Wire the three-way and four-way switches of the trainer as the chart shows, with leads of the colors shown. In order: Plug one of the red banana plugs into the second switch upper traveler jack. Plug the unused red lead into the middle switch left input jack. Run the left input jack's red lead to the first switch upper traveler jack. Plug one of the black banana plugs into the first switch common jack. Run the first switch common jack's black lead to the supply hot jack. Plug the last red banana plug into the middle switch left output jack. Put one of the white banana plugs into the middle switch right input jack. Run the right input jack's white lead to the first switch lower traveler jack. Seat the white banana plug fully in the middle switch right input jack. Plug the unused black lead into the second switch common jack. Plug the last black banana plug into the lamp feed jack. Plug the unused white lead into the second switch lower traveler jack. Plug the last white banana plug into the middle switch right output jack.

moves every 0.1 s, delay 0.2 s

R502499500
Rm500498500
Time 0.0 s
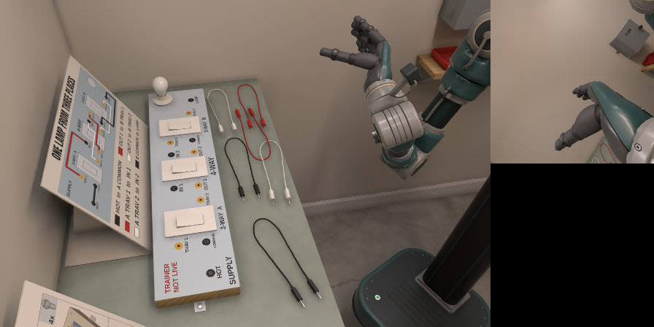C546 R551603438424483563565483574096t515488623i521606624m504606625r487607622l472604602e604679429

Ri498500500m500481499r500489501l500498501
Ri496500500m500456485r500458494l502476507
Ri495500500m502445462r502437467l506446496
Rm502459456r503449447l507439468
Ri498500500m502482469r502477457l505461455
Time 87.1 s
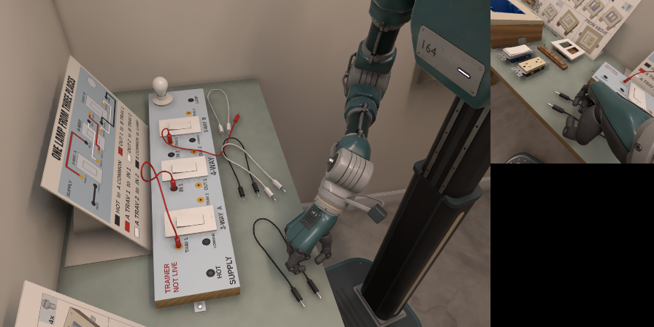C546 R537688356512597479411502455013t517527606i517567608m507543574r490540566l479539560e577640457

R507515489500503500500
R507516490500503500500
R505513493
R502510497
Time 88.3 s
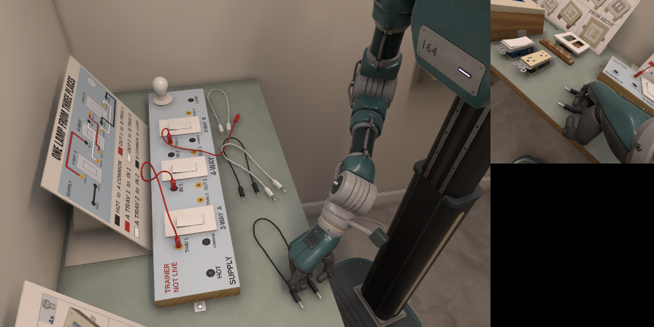C546 R538698351512597478409502459013t517527606i517566608m507543574r490540566l479539560e580642450

hold
R500502500i501495500
Ri500495500
R500502500i500495500
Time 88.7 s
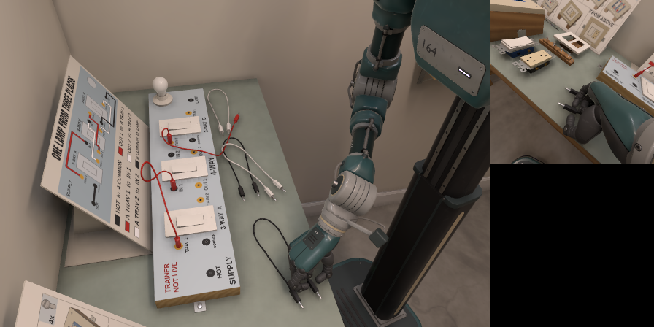C546 R538698351512597478409502459006t518531606i518562608m507543574r490540566l479539560e580642450

Rt500502501i501495500
Rt500503500i501495500
Rt500499500i500499500
Rt500503499i500497498m499500499r500500499l500500499
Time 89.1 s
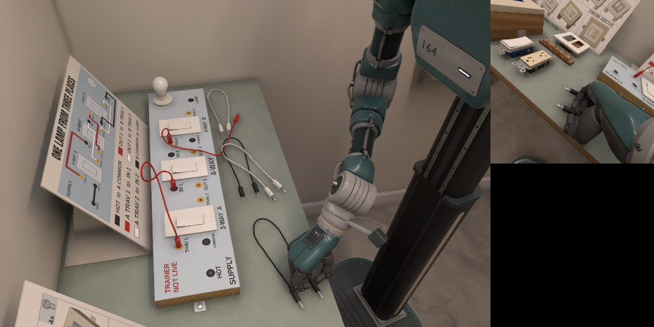C546 R538698351512597478409502459002t518533606i519557608m507543574r490540566l479539560e580642450

Rt500506497i501494496m500500497r500500497l501500497
Rt501509496i502492495
Rm500500497r500500497
R501500500t500507497i501492496m500500497r500500497l500500498
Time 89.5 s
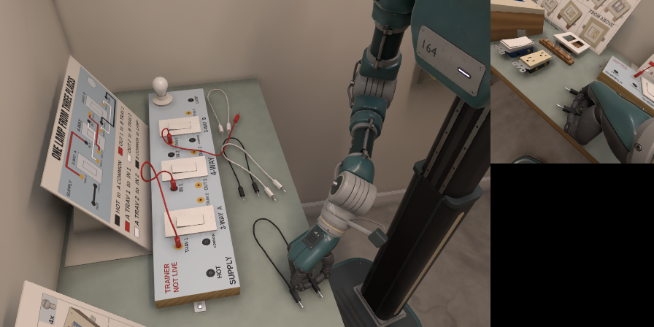C546 R538698351512597478409502459001t518534605i519556607m507543571r490540563l479539557e580642450

R501497500i500492497m500500497l500500498
R501494499t500507497m500500497r500500497l500500498
R501491499m500500497r500500497l501501498
R501488499t500504498i501496497m500500497l501501498
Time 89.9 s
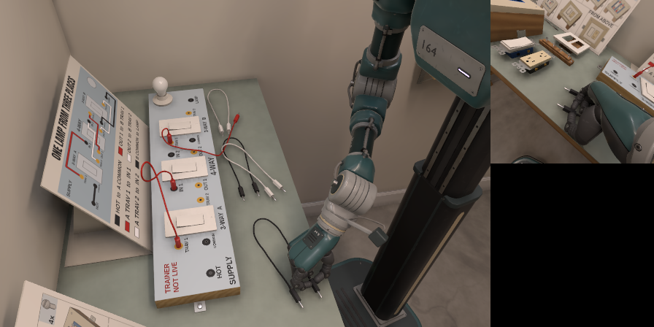C546 R538697351512597479409502459000t518535606i519555608m507543568r490540560l479539555e580642450

R501485500t501503499i501497498m500500497r500501498l500501498
R501483500m500501498
R500482499t500503499
R500486499t500504499i501495498r499501499l500501499
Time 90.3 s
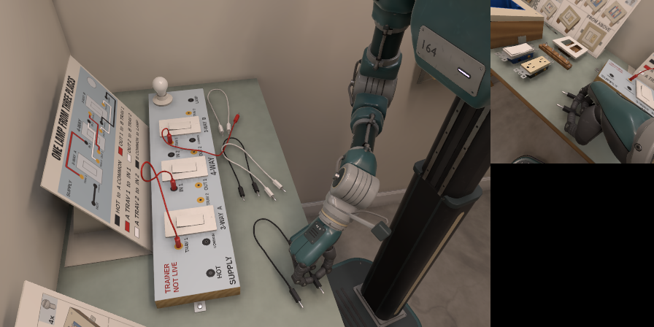C546 R538691351512597478409502459000t518535606i519556608m507544564r491541558l479541552e580642451

hold
hold
hold
hold
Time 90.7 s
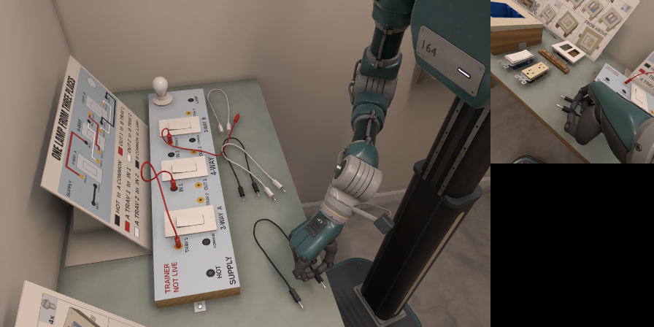C546 R538688351512597479409502459000t518534607i519555608m507544564r490541557l478542552e580642451

R500493500500499501500
R498484501501496503500e491500504
R489472503504490508500e477500507
R479464506507483513500e463498510
R467463510509477517500t500505497i500495497r500501500e449494515
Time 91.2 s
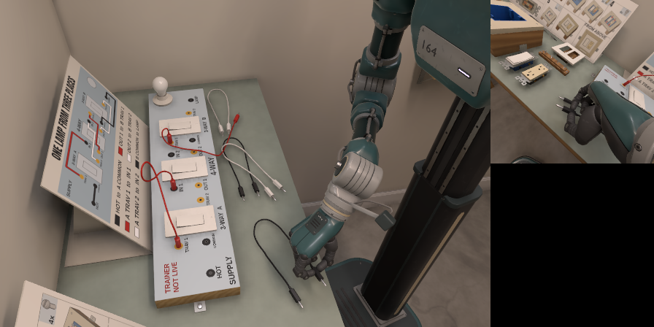C546 R537683351510598480411500455000t518534607i519555608m507544564r490541557l478542552e576642452

R457468514511474521500e439488520
R451476516512472524500t501506497r500501499
R450484517513472525500t501505498
R449490518514472526500
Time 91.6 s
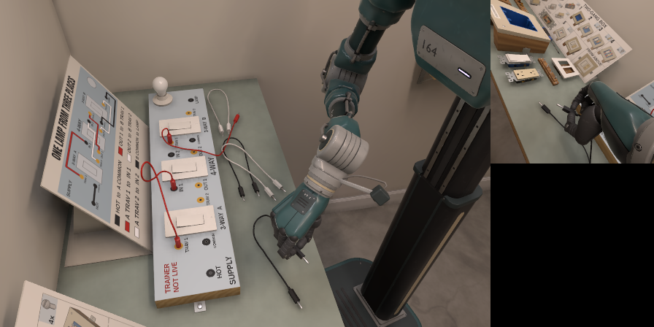C546 R521668357487599493433486427000t518535606i519555608m507544564r490542557l478542552e552637460

R448494518514473527500t500506498i501494497r500501500
R447498518514474527500t500507497i501493496m500501499
R448503518513475527500t501508496i502492495
R454513515512479525500t501509496i502491495
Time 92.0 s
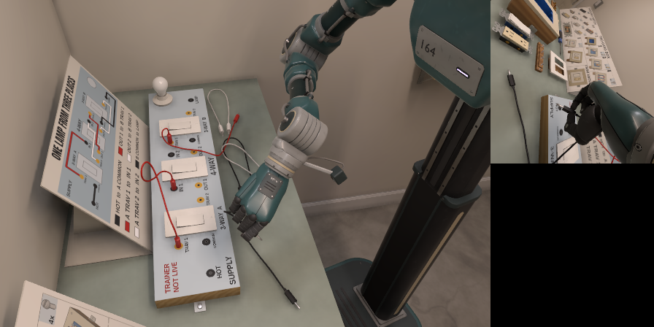C546 R497664364452588499474485405000t518535606i519555608m507544564r490543556l478542551e532624471

R462522510510483521500t501510495i502490494r500500499
R477523504506490512500
R489517500502496505500
R499510499t501508496i502492495
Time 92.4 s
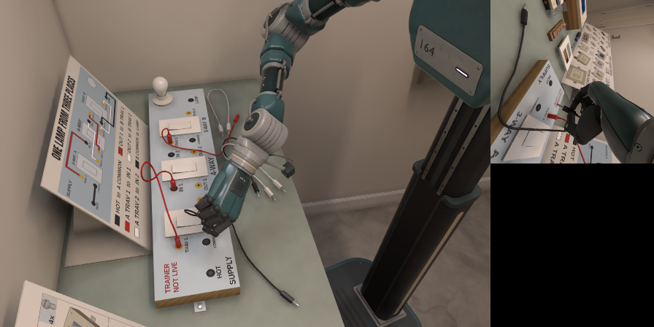C546 R477670369427568495506498400000t518535606i519555609m507545563r490543556l478542551e526617474

R501503500t500505498i501494497l500500499
Rt500504498i501495497
Rl501500500
Rm500499501r500500501l500500501
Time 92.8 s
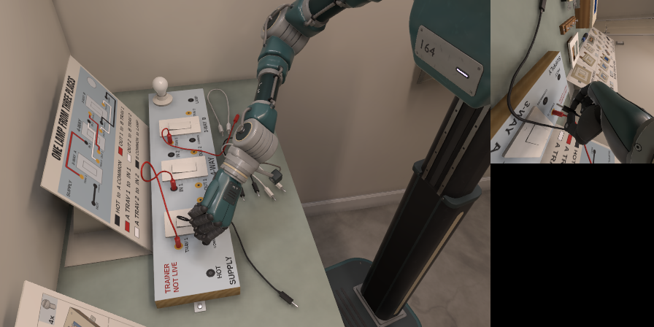C546 R475673369425566494507499400000t518535606i519555609m507545563r490543556l478542551e527618473

hold
hold
hold
hold
hold
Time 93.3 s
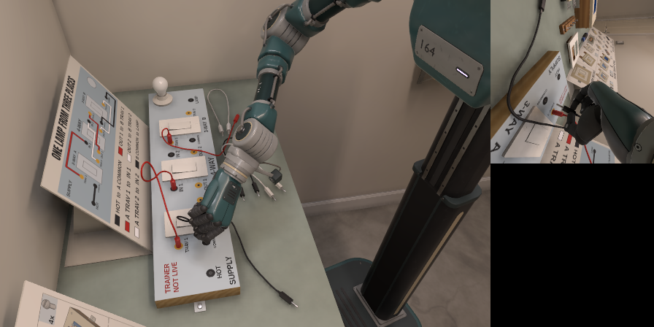C546 R475673369426566494507499400000t518535606i519555608m507544564r490543557l478542552e527618473

R500505498
R498511497501499501500
R498514497
R499513497
R501510498
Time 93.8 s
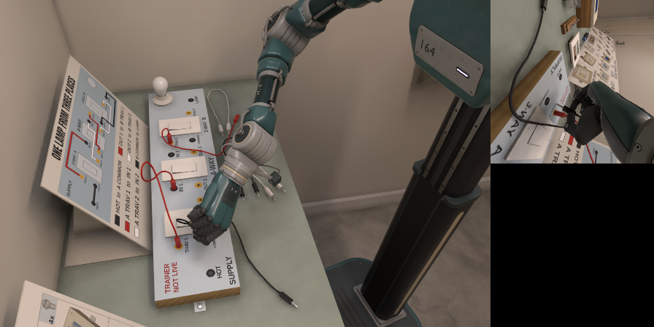C546 R475676369425566494508500400000t518535606i519555608m507544564r490543557l478542552e527620471

R502507499
R501504500
R501502500
R501501500501500500500l501500500
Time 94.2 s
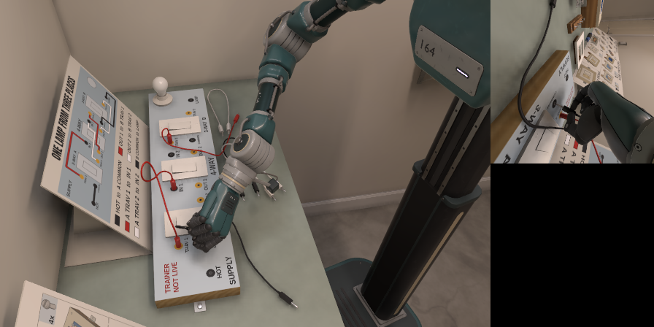C546 R474680368425566494508500400000t518535606i519555609m507544564r490543557l478542552e528622470

Rt501506497i501494496
Rt501507497i501493495m500501499r500500499
Rt501508497i502492495
Rt501509496i502491494
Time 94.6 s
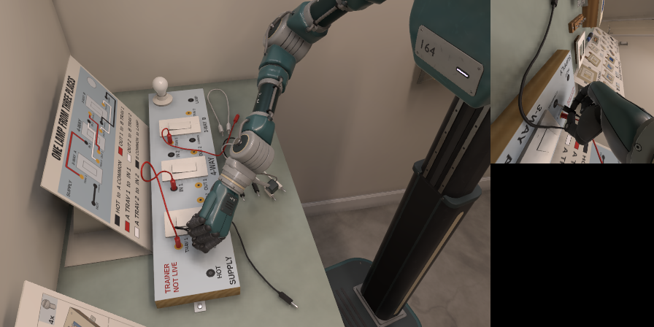C546 R474681368425566494508500400000t518535606i519555608m507544564r490543557l478542552e528621470

R503501500i502490494
R503501501l500500499
R503502501
R504503502
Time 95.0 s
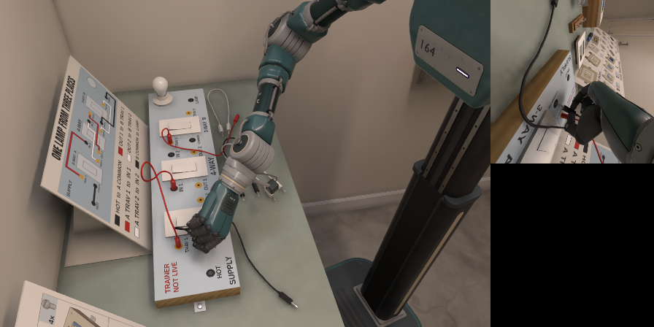C546 R474681368425566494508500400000t518535606i519555608m507545563r490543556l478542551e528621470

R505504502
R505504502
R505500502500500502500
R507499503500500505500
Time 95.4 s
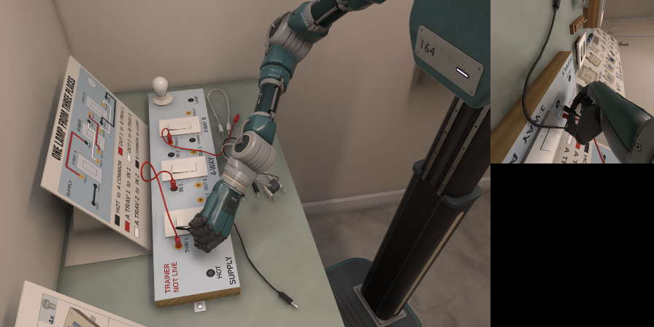C546 R475681369425566494508500400000t518535606i519555608m507545563r490543556l478542551e529622470

R509499502499500510500
R510499500498500515500e533518499
R511500499498500518500e541522496
R511501499499500518500
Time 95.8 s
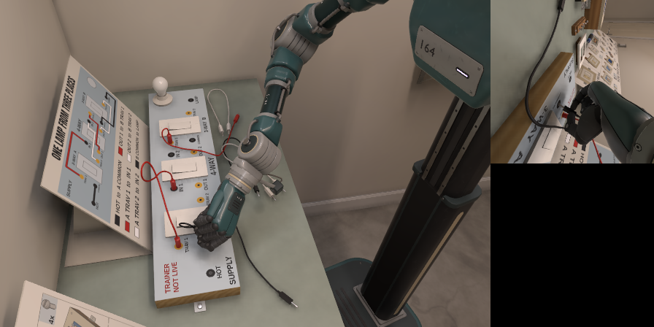C546 R477681370419558494508500400001t518535607i519555608m507545563r490543556l478542551e538626471

R508502499500500511500
hold
R501501500500500501500
hold
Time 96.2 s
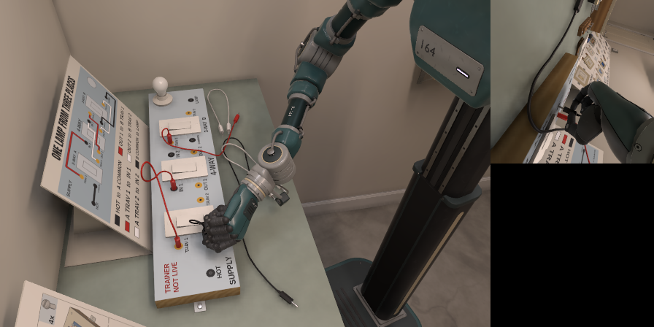C546 R479680370409542494507500400001t517535607i519556609m507545563r490543556l478542551e549632469

Rt503510495
Rt503512493i503488492l500500501
R500500499t504518489i504483487m500499501r500500501
R498501499t504521487i505480485
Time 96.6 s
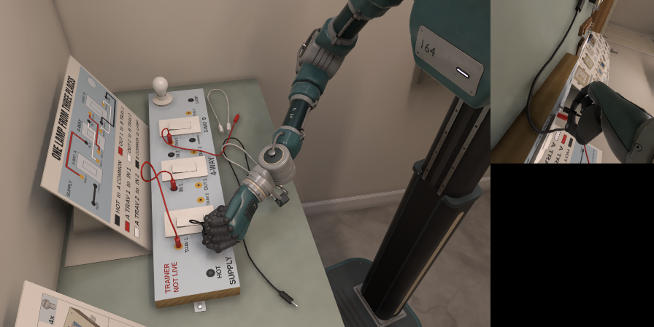C546 R479680370409541493507500400001t517535607i519556609m507545563r490543556l478542551e550632469

R499503499t504522486r499500500
R501505500m500500499
R503506501
R505506501
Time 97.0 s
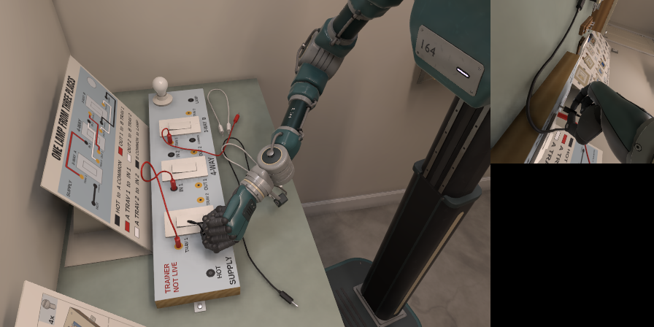C546 R478681370409541493507500400000t517535606i519555608m507544563r490543556l478542551e550633468

hold
hold
R503504501
R503506502
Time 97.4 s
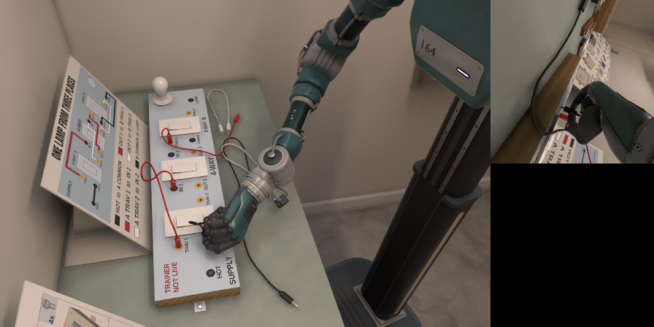C546 R479682370409541493507500400000t517536607i518556609m507545562r489542556l478542551e551633468

R503509503
R504512504
R505514505
R505514505
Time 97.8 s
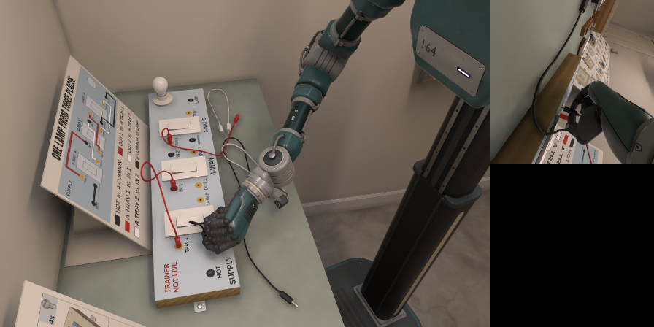C546 R479682370409540493507500400000t516536606i518556609m507545562r489542556l478542551e553634468

R504510504t504520487i505478483r500501499l501500499
hold
hold
hold
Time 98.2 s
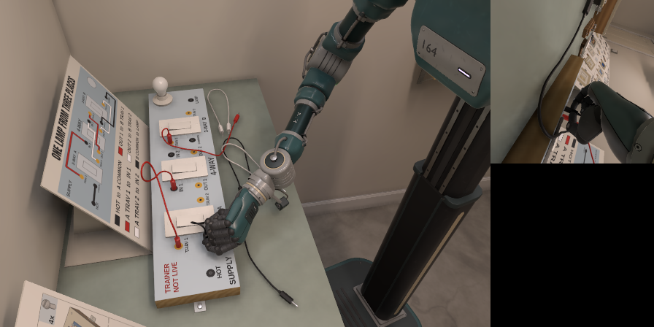C546 R479684371409540493507499400000t515537606i518557610m507545562r489543556l478542551e555635467

R502502501t505518488i505479484
R502497498t505515490i505481486m500501500
R502496498t504513492i504483488
Rt503512492i503485489
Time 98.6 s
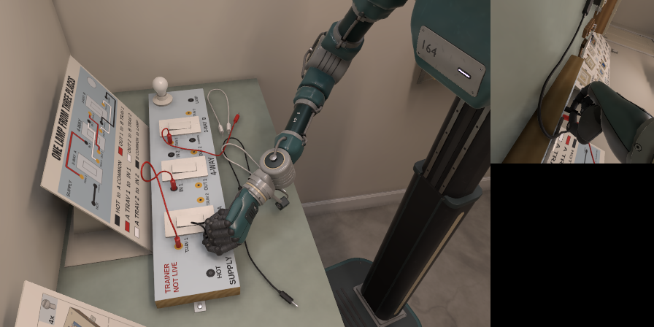C546 R479684371409541494507500400000t516537606i518556610m507545562r490543556l478542551e553634468

Rt502511493i503486490
Ri503487491
Rt501508495i501490493
Rt501503498i501496498
R502498499t500499500i500501500
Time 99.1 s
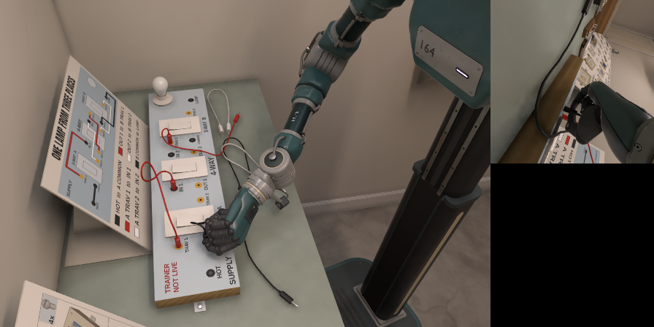C546 R479684371409541494507500400000t517536606i518556610m507545562r490543556l478542551e553634468

Rt500499500i500502500
R501498499t500498500i500502500
Rt500497500i500503500
Rt500494500i500507499m500499502r500499501l500499501
Rt500491501i499509499m500498506r500499502l501497503
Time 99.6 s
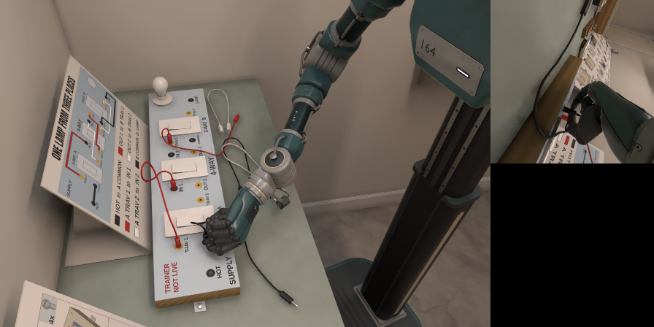C546 R480683370409541494507500400003t517534606i518558610m507545562r490543556l478542551e552634468

Rt500495501i499507499m500498507r500498506l500499504
Rt500498500i499503499m500499507r500499504l500499503
R502499500m500500506r501497504l501500506
R505497500r500499505
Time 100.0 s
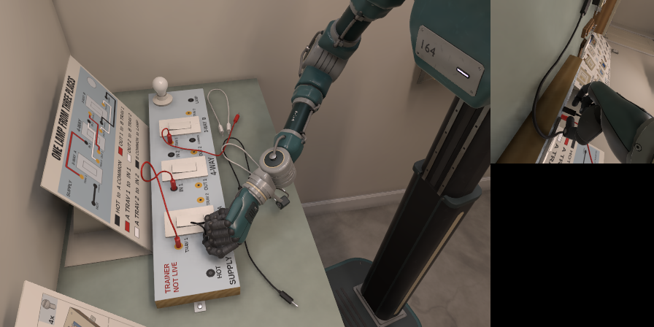C546 R480683370409541494507500400014t517527607i517567609m507543569r490541560l478540554e552634468

R510495500
R516493501500500499500r500501503
R521491502500500496500i500499500
R523488501501500493500m500500501
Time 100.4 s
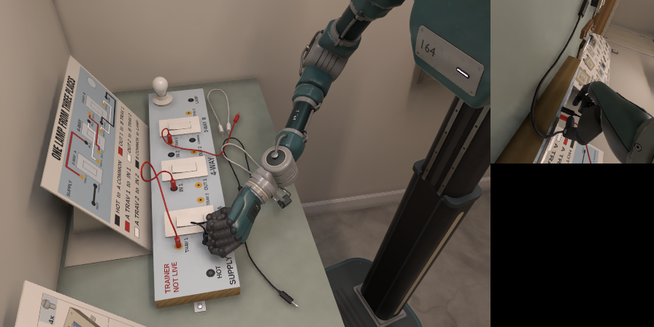C546 R482682370409542493507500400013t517527607i517567608m507543573r490540565l479539559e553633470

R523485501501500490500
R519481501501500488500
R514481501501500489500
R508487500501500493500
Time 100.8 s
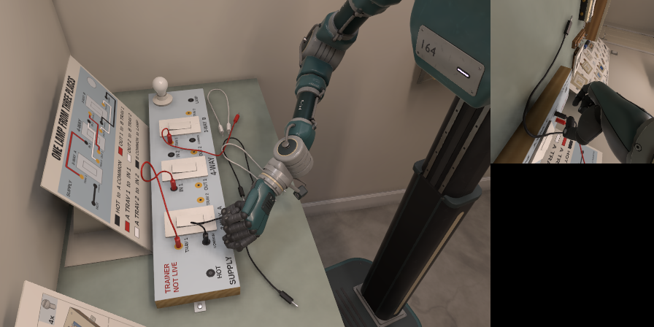C546 R491677371415552494507500400013t517527607i517566608m507543574r490540566l479539559e547628476

hold
hold
hold
hold
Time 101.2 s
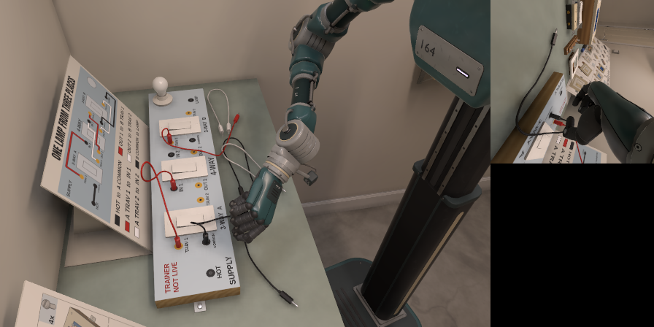C546 R494673371420559494508500400013t517527607i517566608m507543574r490540566l479539559e544626477

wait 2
R507497502498501498500
R514495505496502495500
R521494507490503487500
R524494504483502479500
R522497497480501472500
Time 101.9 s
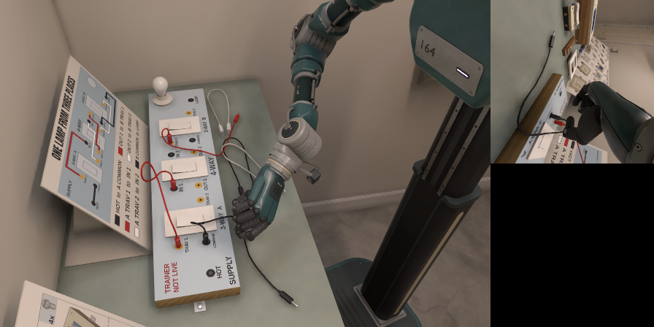C546 R498672373423563493506496400013t517527607i517566608m507543574r490540566l479539559e547624480

R517501489480500468500
R511504483483500467500
R509506480487500466500
R509506479493500467500
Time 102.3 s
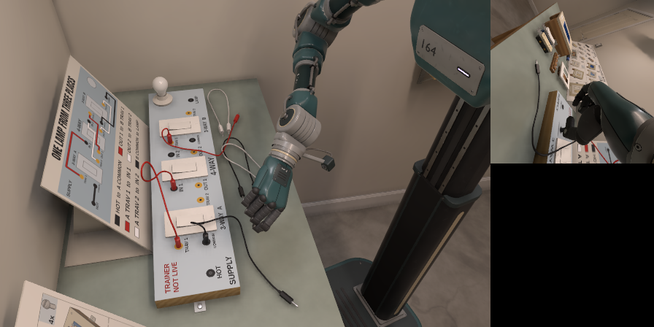C546 R507672370454584473496467406013t517527607i517566608m507543574r490540566l479539559e543620484

R509506479498502468500
R510506475504506468500
R513507471510511469500
R515507471514516475500e493519463
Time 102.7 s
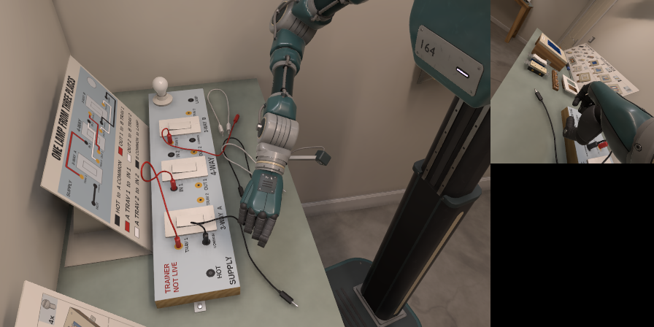C546 R512675360496594465477465409013t517527607i517566608m507543574r490540566l479539559e527616476

R514508474515521483500e509527463
R511516480513523491500
R508524485510522496500
R505525492506514499500
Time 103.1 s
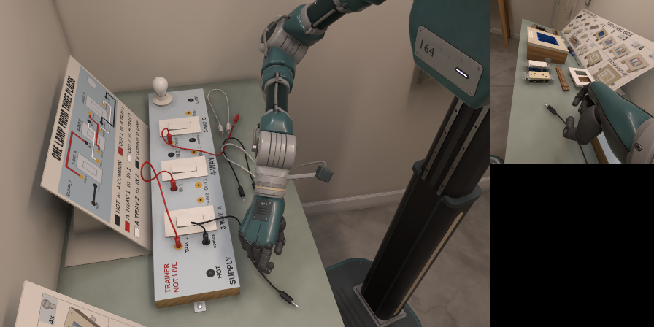C546 R519678349521596480447494416013t517527607i517566608m507543574r490540566l479539559e529627460

R502519496502506501500
R500511499
hold
hold
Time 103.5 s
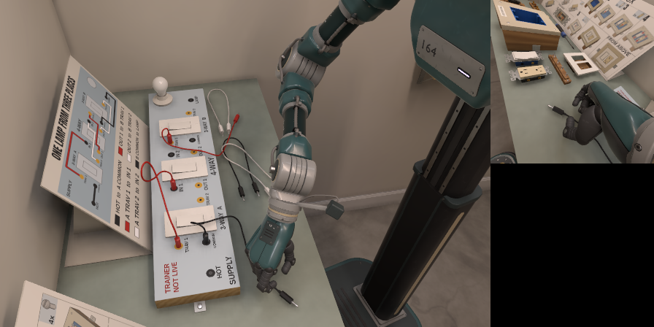C546 R520688347520597484433501426013t517527607i517566608m507543574r490540566l479539559e536632455

hold
hold
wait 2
R504506496501501500500
R507513492501502500500
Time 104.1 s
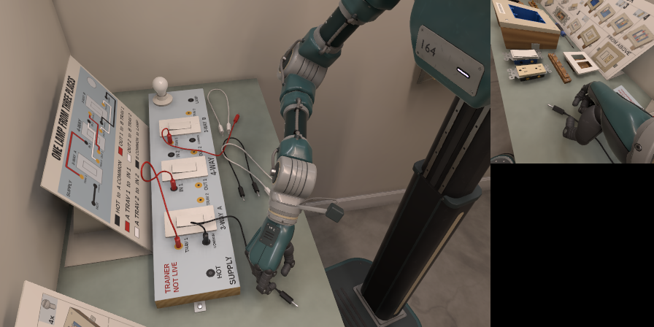C546 R520688347519597484433501426013t517527607i517566608m507543574r490540566l479539559e536633455

R509518490501502501500
R507519492500502501500
R505516495
R503511498500501500500
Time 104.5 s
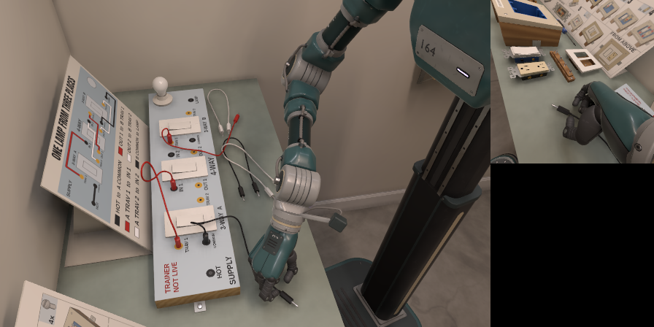C546 R522694344519597484431502428013t517527607i517566608m507543574r490540566l479539559e540636451

R502506499
hold
Rt501500500
hold
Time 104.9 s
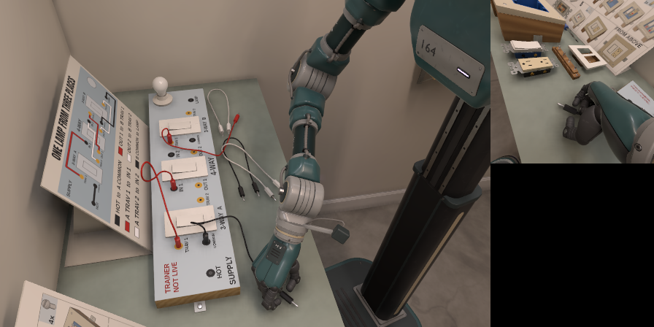C546 R523698343519597484430502428013t517527606i517566608m507543574r490540566l479539559e542636450

Rt501503500i501497500
Rt500505500i500495500
hold
Ri501495500
Ri501495500
R501501500t500502500i501495500
